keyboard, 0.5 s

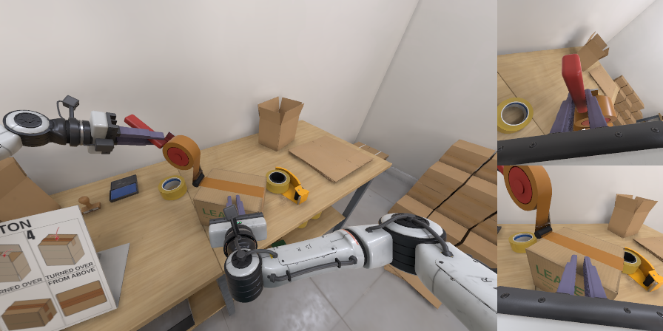R -46 420 345, -15 37 92, 99 0 16, 14. L -299 280 488, 65 45 61, 65 -74 -16, 22. Base. Camera 590, 0 63 78, 100 0 0

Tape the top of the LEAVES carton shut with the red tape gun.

L> a1 f34 s1 k1 l4 x22
